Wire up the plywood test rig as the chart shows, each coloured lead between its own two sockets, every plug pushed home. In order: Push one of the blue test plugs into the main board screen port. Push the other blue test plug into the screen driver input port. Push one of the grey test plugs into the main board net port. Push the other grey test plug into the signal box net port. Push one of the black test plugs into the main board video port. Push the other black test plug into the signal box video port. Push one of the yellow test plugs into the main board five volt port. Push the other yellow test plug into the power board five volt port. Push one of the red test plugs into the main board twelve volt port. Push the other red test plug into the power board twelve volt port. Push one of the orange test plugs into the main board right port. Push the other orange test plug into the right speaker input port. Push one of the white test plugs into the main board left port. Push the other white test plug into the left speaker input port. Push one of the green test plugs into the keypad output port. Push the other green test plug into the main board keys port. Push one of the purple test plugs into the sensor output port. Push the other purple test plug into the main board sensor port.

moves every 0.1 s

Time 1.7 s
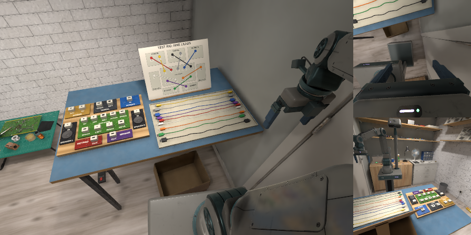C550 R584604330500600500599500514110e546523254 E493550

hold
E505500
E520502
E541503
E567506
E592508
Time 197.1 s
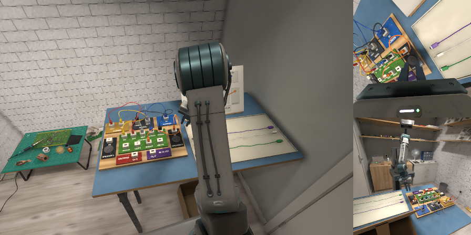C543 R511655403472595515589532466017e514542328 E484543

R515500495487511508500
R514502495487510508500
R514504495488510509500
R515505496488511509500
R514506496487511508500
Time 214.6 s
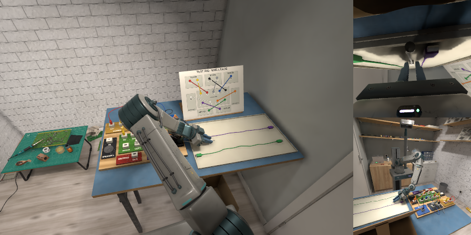C543 R549686402581557513484500599017e474586344 E484543

R501505500
R501504500500500500483
R500500500
hold
hold
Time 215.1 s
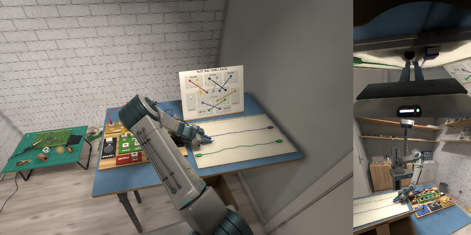C543 R549687402581557513484500599011e474586344 E484543

hold
hold
hold
R499489500500501501500
R496478499501502502500
R486468498504505505500
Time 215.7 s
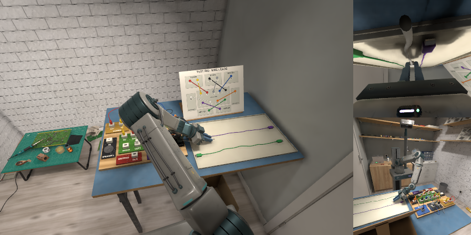C543 R548682402581558512485499599011e476582343 E484543

R475466496507507509500
R466469495508509512500
R462475494509511513500
R460479495509512513500
R460480496509511513500
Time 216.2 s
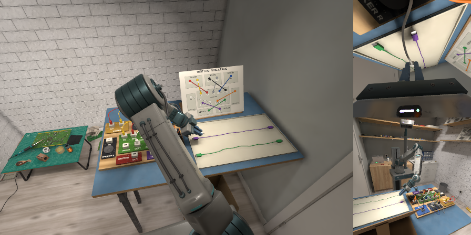C543 R533668400571570510501485599011e480562333 E484543

R460479496509511513500
R460479495509511513500
R459481495508511513500
R458483496508511513500
R457486496509511513500
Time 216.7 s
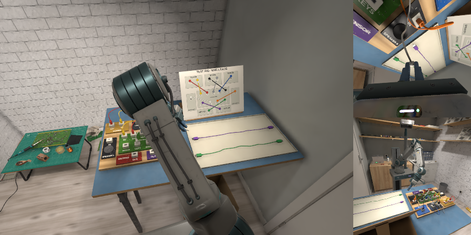C543 R509657397552585510528472592011e484551324 E484543

R457488496509511513500e498489483
R455490496509511513500
R454493496509511513500
R454496496509510513500
R454498496509510513500
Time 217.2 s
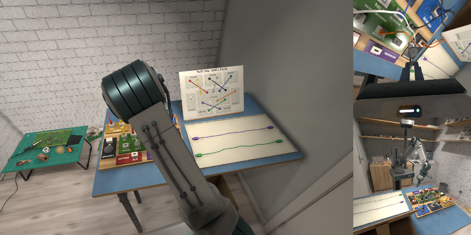C543 R486652394534593516553468579011e483547316 E484543

R454499496509511513500
R453501496509511513500
R454502496509510513500
R454502497510510513500
R454501497510511513500
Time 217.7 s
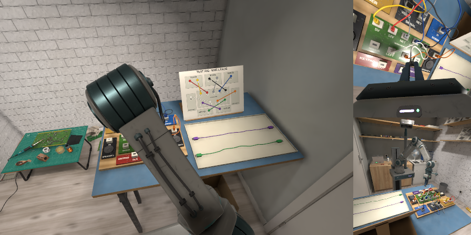C543 R461653392516595526574471561011e478546309 E484543

R454501496509511513500
R455501496509510513500
R455501497509510513500
R454500497510511514500
R454500497510511514500
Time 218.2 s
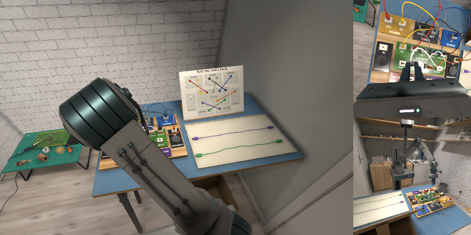C543 R440653390502592538588480543011e470549302 E484543

R454500497509510513500
R453502497509510512500
R455512500509509512500
R460522503508508510500
R474531510505505506500
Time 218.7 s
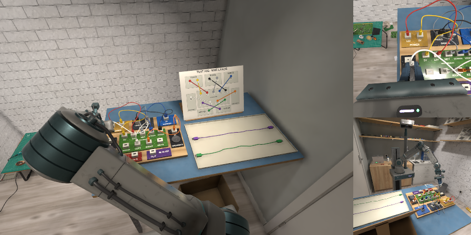C543 R416657389490584553597497523011e456560294 E484543

R487534513
R496528513
R499518510
R499509506
R500505503
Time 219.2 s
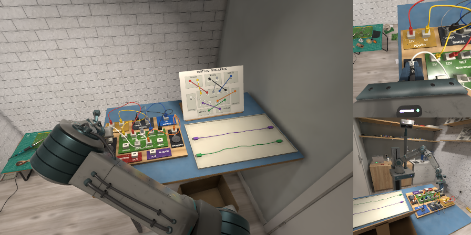C543 R410670394489582556598499520011e451571299 E484543

hold
R500500500
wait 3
R501501501
R501503501499500501500
R501505501
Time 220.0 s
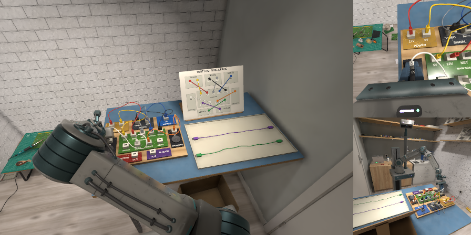C543 R410672395489582556598500520011e451571300 E484543

R501505501
R501506500499500500500
R500506500
R500506500
R500507501
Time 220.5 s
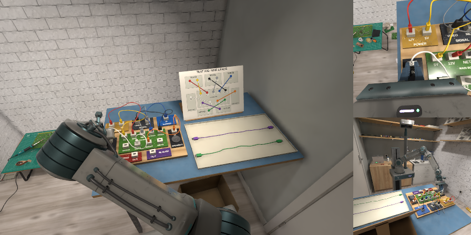C543 R410674395488583555598500520011e451572302 E484543

R500508501
R500509501
R500510500
R500511500
R500512500
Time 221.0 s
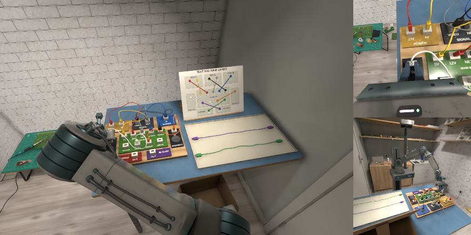C543 R410676395488582556598501520011e450573302 E484543

R500511501
hold
R500506501
R500504501
R500502501
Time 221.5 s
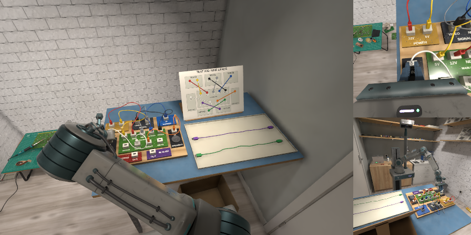C543 R410676395488583555598501520011e450574302 E484543

R500501501
hold
hold
R500501501500499500515
hold
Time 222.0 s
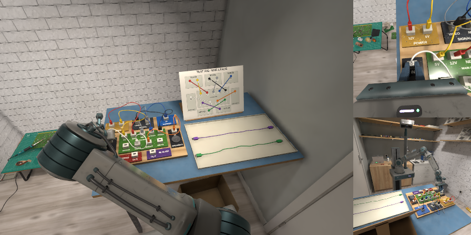C543 R410676395488583555598500520025e450573302 E484543

R501501500500500500500
hold
R500494498
R501483496
R505470492499501501497
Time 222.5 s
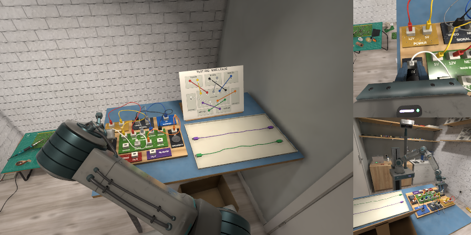C543 R411674394488583555598500520026e451571301 E484543

R511459488497502502500
R521461487494505504500e524464491
R533474490490509506500
R540488493488511508500
R542495496486511508500
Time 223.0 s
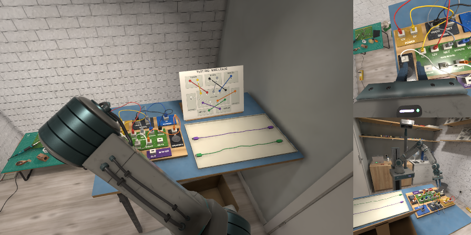C543 R423658389486588545599511509023e465554300 E484543

R541496495486511509500
R540496495486511509500
R540496495486512509500
R540496496486512508500
R539497495487511508500
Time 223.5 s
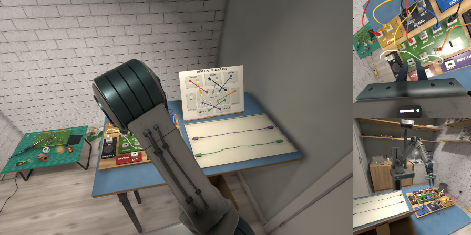C543 R442656387480594528596524486023e484543311 E484543

R539497495487511509500
R540497495486511509500
R540498496486511509500
R540500495486511509500
R541501496487512509500
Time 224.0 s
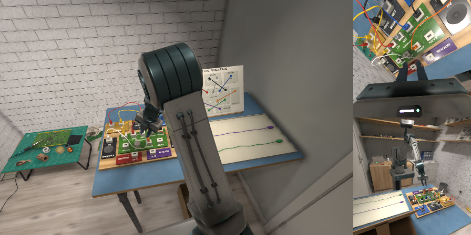C543 R465655385468594508585533458023e501539318 E484543

R542503496487512508500
R541504496486511508500
R541506495486511509500
R542507496486511509500e518508519
R542509496487511509500
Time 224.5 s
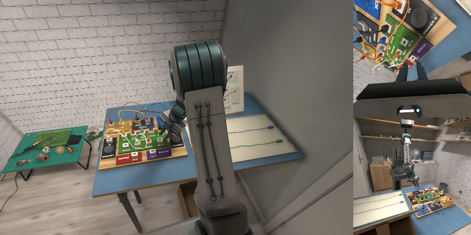C543 R486657383453588494568531434023e512541326 E484543

R540510497487511509500
R541511497487511509500
R541511497486511508500
R540512496486511508500
R540512497487511509500
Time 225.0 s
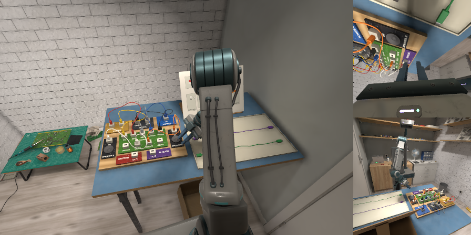C543 R508662381438577484549522415023e524549338 E484543

R541512497487512509500
R541511497487512508500
R540513497487511508500
R538516498487510509500
R531521498489509507500
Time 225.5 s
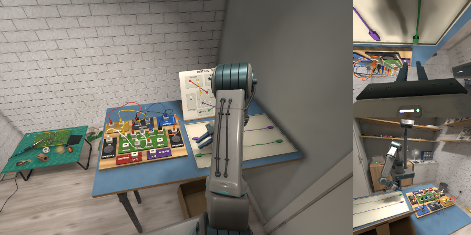C543 R529669380424562482528506404023e541563350 E484543

R519525498493506505500
R507525498496503503500e509524513
R500523499e502519511
R498516499500501500500
R498509499
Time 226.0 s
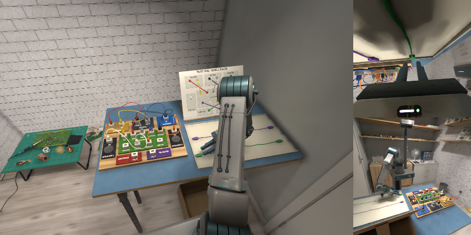C543 R534681380420557482522500402023e546574356 E484543

hold
R500501500
hold
R500500500
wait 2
R499500500
R497500499
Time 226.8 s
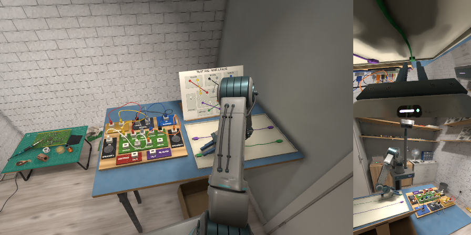C543 R533682380420557483521500402023e546575356 E484543

R495501499
R495502499500500499500
R496502499
R496502499
R496503499
